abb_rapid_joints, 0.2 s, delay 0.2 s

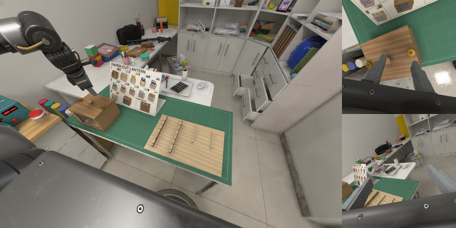R joints -39 57 65 132 -37 16 -88, 413 -438 384, 83 56 -7, 54 -83 -15, 110. L joints 143 71 -136 110 -84 -2 -94, 457 570 274, 25 19 -95, -55 -77 -31, 50. Torso joints 705. Base. Head 18 49. Camera 124 25 644, 62 20 -76, 31 -95 0
T_ROB_R: MoveAbsJ [-39.0,57.2,64.9,132.1,-37.5,16.5,-88.4], vmax, fine, tool0;
T_ROB_R: g_MoveTo 110.0;
T_ROB_L: MoveAbsJ [143.1,71.4,-135.9,109.5,-83.8,-1.7,-94.0], vmax, fine, tool0;
T_ROB_L: g_MoveTo 49.9;
Set_torso [705.3];
Set_base [0.0,0.0,0.0];
Set_head [18.2,49.3];

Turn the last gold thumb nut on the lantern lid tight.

T_ROB_R: MoveAbsJ [-39.1,57.1,65.0,132.0,-37.5,16.6,-88.5], vmax, fine, tool0;
T_ROB_L: MoveAbsJ [144.5,71.3,-136.9,110.8,-83.8,-2.7,-92.9], vmax, fine, tool0;
Set_head [18.1,49.3];
